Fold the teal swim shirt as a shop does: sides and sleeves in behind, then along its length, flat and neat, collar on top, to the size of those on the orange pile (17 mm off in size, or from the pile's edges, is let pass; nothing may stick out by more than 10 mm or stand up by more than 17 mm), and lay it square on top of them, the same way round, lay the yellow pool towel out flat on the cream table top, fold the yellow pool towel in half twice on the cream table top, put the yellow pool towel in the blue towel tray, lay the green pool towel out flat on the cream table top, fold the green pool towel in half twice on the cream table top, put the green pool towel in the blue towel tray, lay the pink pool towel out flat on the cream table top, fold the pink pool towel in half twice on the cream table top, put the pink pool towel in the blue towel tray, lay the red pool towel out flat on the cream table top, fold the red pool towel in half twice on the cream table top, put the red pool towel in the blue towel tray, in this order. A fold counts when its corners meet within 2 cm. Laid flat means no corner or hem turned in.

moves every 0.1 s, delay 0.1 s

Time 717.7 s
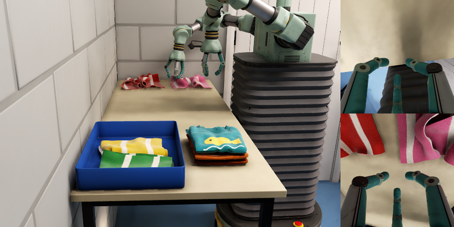C518 R503605745485598488590508457042t500471646i525514647m475514646e568526790 L542578642500600500457500590043t500530647i525485647m474486646e546489579

R500502504499500502500 L501499496500476500500
R499503503 L501499496500475500500
R499503503 L500499496500475501500
R500503503 L500499496500475501500e501499498
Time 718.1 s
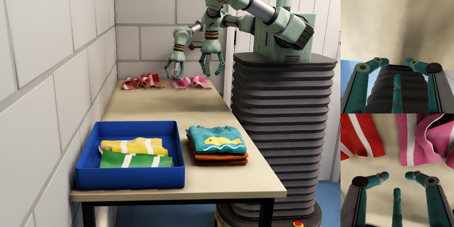C518 R503606747484598487590509457042t500471646i525514647m475514646e569527791 L542578641500600500434501575043t500530647i525485647m474486646e546489578

R500503503500500501500 L500499496500475500500e501499498
R501503503 L501499496500475500500
R501503502499500501500 L501499496500475500500
R501503502499500501500 L501499496500476500500
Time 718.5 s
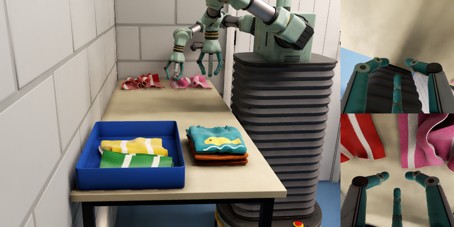C518 R502608748483598487590510457042t500471646i525514647m475514646e569528791 L542578641500600500416500554043t500530647i525485647m474486646e547489577

R501503502 L501499495500476500500
R501504501e500499500 L501499496500476500500
R501504501500500501500 L501499496500476500500
R501504501 L501499496500476500500
